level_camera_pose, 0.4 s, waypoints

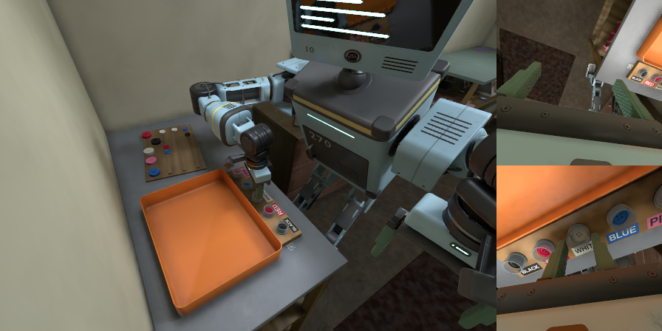R 44 560 530, 6 100 2, -32 0 95, 37. L 253 329 144, 0 100 -1, -62 1 78, 110. Base. Camera 628, 2 65 76, 100 -3 0
R511640382506600502468500595037 L563582286500600499438501578110 B500500500

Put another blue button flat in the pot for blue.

R483632402504600501508499600037
